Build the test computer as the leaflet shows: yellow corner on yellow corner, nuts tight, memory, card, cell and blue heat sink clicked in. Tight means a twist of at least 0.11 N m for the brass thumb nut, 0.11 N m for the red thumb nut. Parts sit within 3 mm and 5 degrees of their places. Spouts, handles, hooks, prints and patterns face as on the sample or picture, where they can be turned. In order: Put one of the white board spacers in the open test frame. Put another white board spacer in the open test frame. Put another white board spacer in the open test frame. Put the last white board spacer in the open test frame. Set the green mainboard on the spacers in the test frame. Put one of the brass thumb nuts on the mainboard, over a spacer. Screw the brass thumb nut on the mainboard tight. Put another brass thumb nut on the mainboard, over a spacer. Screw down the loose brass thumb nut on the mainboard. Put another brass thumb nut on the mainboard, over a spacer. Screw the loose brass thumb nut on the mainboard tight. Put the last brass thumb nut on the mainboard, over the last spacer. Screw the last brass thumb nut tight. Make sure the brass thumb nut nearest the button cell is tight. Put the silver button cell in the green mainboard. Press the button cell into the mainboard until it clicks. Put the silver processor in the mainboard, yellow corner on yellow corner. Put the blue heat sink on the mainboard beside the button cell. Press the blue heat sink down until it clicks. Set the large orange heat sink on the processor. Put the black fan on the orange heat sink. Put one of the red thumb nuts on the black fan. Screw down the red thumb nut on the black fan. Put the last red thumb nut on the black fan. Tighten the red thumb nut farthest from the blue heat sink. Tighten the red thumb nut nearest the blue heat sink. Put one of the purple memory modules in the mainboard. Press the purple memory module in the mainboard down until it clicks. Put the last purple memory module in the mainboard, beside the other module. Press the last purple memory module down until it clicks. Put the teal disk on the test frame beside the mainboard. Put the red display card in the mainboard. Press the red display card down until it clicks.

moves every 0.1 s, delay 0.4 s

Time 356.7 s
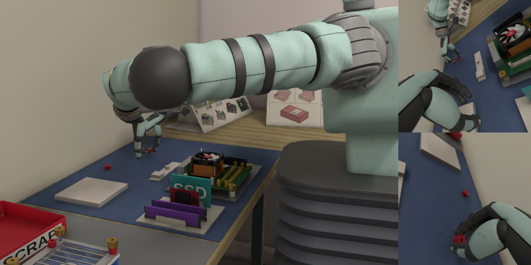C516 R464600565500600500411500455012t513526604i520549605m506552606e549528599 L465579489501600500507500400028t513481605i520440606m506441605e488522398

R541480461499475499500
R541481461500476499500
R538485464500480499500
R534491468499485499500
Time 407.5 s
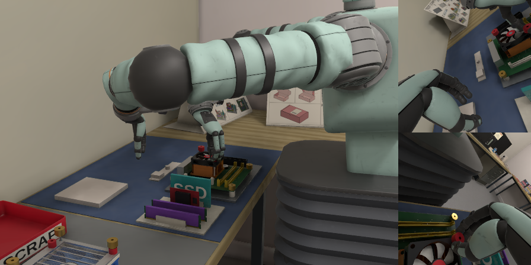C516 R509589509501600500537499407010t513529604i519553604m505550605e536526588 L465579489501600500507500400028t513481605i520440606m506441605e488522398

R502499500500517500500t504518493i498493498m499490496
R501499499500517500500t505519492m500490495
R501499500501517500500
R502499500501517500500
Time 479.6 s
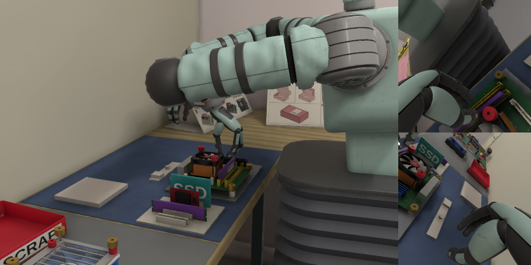C516 R486579567500600499440500420028t513519604i520560606m505560605e565517609 L514586508488599511403486519012t512473605i520448606m505448605e486532440

L485501474507476489500
L486501475507476488500
L486501475506476488500
L485502475505476487500
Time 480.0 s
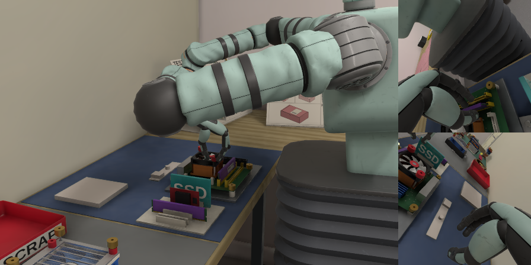C516 R485579567500600499440500420028t513519604i520560606m505560605e565517609 L505586495498598522403504476013t512473604i520448606m505448605e487539413

L484502475505476486500
L484502474504477486500
L483504472504477486500
L483508471503478486500
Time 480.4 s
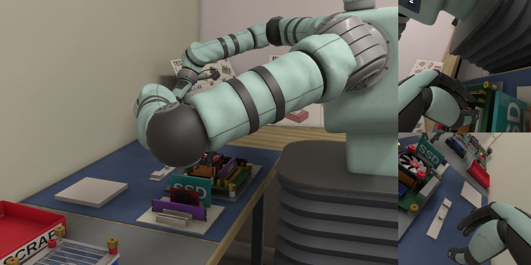C516 R486579567500600499440500420028t513519604i520560606m505560605e565517609 L500587485506595530418522447013t512473604i520448606m505448605e496543392

L483513471502480486500
L487516478502485489500
L493516488501491493500
L498510496500495497500
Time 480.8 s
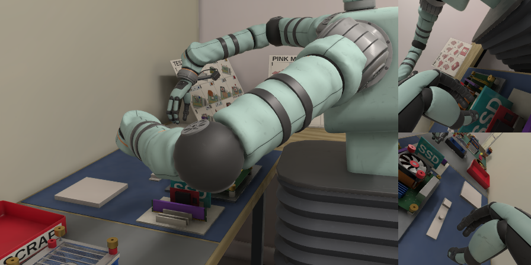C516 R486579567500600499440500420028t513519604i520560606m505560605e565517609 L492589473514591539449541424013t512473604i520448606m505448605e507545378

L501503499e500499500
R501499500
hold
hold
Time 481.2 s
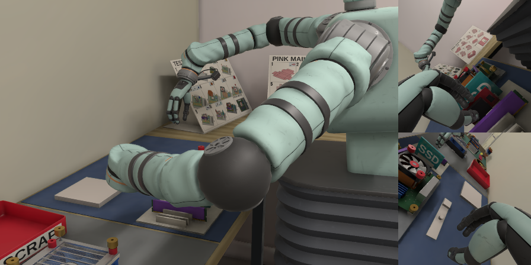C516 R485579567500600499440500420028t513519604i520560606m505560605e565517609 L488596467518588544468547418013t512473604i520448606m505448605e512549374

hold
hold
L501499501
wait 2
L501505500
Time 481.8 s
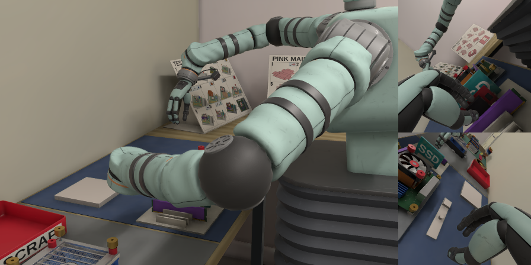C516 R485579567500600499440500420028t513519604i520560606m505560605e564517609 L488596467518588544468547418013t512473604i520448606m505448605e512548374

L501511500501500500500
L501512500
L501510501
L501508500
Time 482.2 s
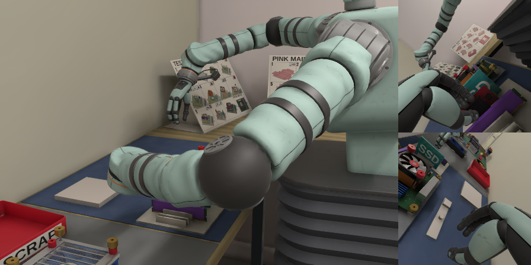C516 R485579567500600499440500420028t513519604i520560606m505560605e564517609 L488597467518588544468547418013t512473604i520448606m505448605e512549374

L501506500
hold
hold
hold
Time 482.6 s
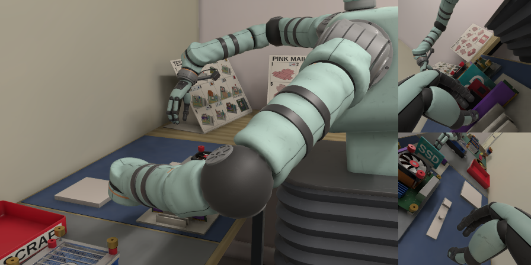C516 R485579567500600499440500420028t513519604i520560606m505560605e564517609 L488602467518588544468548418013t512473604i520448606m505448605e513552376

hold
Lt500495500i500506500m500505500
hold
Li500506499m500505500
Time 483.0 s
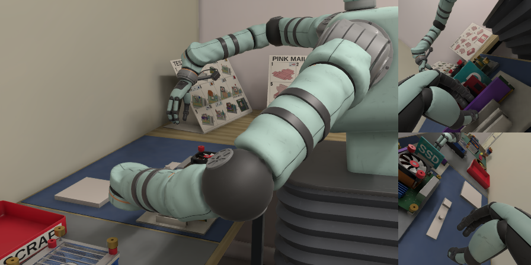C516 R485579567500600499440500420028t513519604i520560606m505560605e564517609 L488603467518588544468548418012t512473604i520448606m505448605e513553376

Lt500501500i500507500m500505500
Lt500497499i500502499m500501499
Lt501493498i499503499m500502499
Lt501489497i499504498m500502498
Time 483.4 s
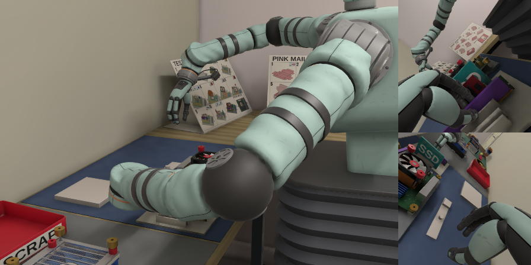C516 R485579567500600499440500420028t513519604i520560606m505560605e564517609 L488603467518588544468548418007t512471605i520452606m505452605e513553376

hold
Lm500503498
hold
hold
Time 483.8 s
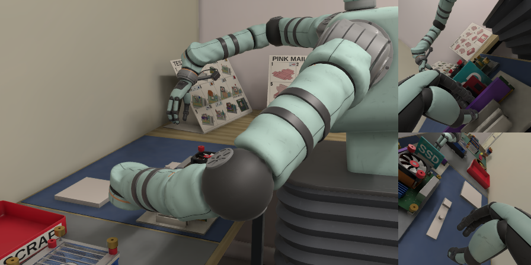C516 R485579567500600499440500420028t513519604i520560606m505560605e564517609 L488603467518588544468548418006t512472605i520454606m505453605e513553376

L502490501
L502480501500501500500
L503467503500504502500
L505458506499508505500e487476499
L512459515498515510500e479476508
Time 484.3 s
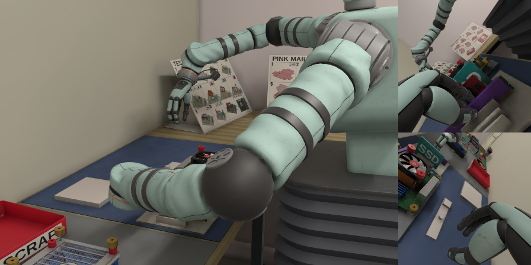C516 R485579567500600499440500420028t513519604i520560606m505560605e564517609 L488603467518588544468547418005t512471605i521454606m506453605e513552376

L520465525497522513500
L523475529496525514500
L523484530495525514500
L523491529495525513500
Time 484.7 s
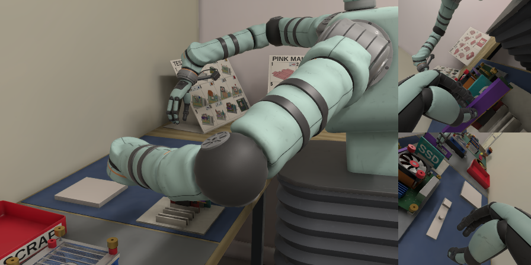C516 R485579567500600499440500420028t513519604i520560606m505560605e565517609 L490588470516590541457544421003t512470605i521454606m506453604e507543376

L523494528494526512500
L522496527494526511500
L522497527493526510500
L522499527493526510500
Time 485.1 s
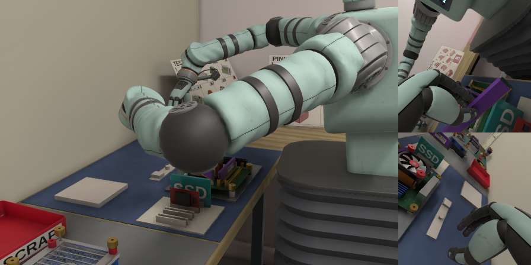C516 R485580567500600499440500420028t513519604i520560606m505560605e564517609 L499579482510595530423526442003t512470605i521454606m506453605e495539391

L523501528493527509500
L524503529492527508500
L525507529491526507500
L524515528492524506500t502491497i498505498m499503499
